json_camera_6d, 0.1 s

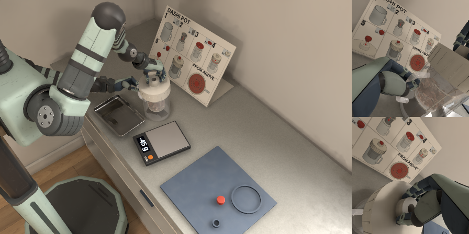R -83 -159 1305, 1 61 79, 92 -31 22, 31, tips 4 5 104, 17 44 104, 3 53 106, -11 52 102. L -153 -118 1403, 83 52 -20, -54 66 -52, 0, tips 13 -38 103, 18 -41 105, 5 -38 101, -10 -45 101. Base. Camera 1130, 0 -62 -78
{"right": {"position": [-0.083, -0.159, 1.305], "rotation": [-0.381, -0.728, 0.570, 0.925, -0.308, 0.224], "gripper": 0.031, "thumb": [0.004, 0.005, 0.104], "index": [0.017, 0.044, 0.104], "middle": [0.003, 0.053, 0.106], "ring": [-0.011, 0.052, 0.102]}, "left": {"position": [-0.153, -0.118, 1.403], "rotation": [0.137, -0.541, -0.830, -0.537, 0.664, -0.521], "gripper": 0.000, "thumb": [0.013, -0.038, 0.103], "index": [0.018, -0.041, 0.105], "middle": [0.005, -0.038, 0.101], "ring": [-0.010, -0.045, 0.101]}, "base": [0.000, 0.000, 0.000]}

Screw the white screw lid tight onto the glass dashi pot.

{"right": {"position": [-0.083, -0.152, 1.308], "rotation": [-0.359, -0.732, 0.579, 0.933, -0.281, 0.223], "gripper": 0.030, "thumb": [0.003, 0.005, 0.104], "index": [0.018, 0.044, 0.104], "middle": [0.001, 0.054, 0.106], "ring": [-0.011, 0.053, 0.102]}, "left": {"position": [-0.156, -0.117, 1.405], "rotation": [0.142, -0.540, -0.830, -0.533, 0.665, -0.524], "gripper": 0.000, "thumb": [0.021, -0.072, 0.078], "index": [0.014, -0.009, 0.082], "middle": [0.004, -0.032, 0.097], "ring": [-0.010, -0.039, 0.097]}, "base": [0.000, 0.000, 0.000]}
